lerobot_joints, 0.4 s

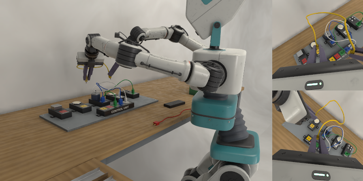R joints 119 4 -102 78 -93 75 61, 586 45 235, 58 3 -82, 23 -97 12, 12. L joints 106 26 -97 61 -74 59 -11, 704 106 209, 46 -39 -80, -69 -72 -5, 12. Torso joints 279. Base. Camera -66 1157 474, 40 -88 -25, -91 -42 3
{"right_j1.pos": 119.1, "right_j2.pos": 3.5, "right_j3.pos": -101.6, "right_j4.pos": 78.3, "right_j5.pos": -93.2, "right_j6.pos": 75.5, "right_j7.pos": 60.9, "right_grip.pos": 9, "left_j1.pos": 105.5, "left_j2.pos": 25.8, "left_j3.pos": -97.3, "left_j4.pos": 60.6, "left_j5.pos": -74.0, "left_j6.pos": 59.4, "left_j7.pos": -10.8, "left_grip.pos": 9, "t1.pos": 278.5, "forward.pos": 0.0, "left.pos": 0.0, "turn_left.pos": 0.0}

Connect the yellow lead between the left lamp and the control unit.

{"right_j1.pos": 111.9, "right_j2.pos": -1.1, "right_j3.pos": -108.1, "right_j4.pos": 81.6, "right_j5.pos": -109.2, "right_j6.pos": 65.2, "right_j7.pos": 81.7, "right_grip.pos": 0, "left_j1.pos": 96.9, "left_j2.pos": 29.3, "left_j3.pos": -95.9, "left_j4.pos": 63.0, "left_j5.pos": -74.9, "left_j6.pos": 47.8, "left_j7.pos": -13.1, "left_grip.pos": 0, "t1.pos": 278.6, "forward.pos": 0.0, "left.pos": -0.1, "turn_left.pos": 0.0}
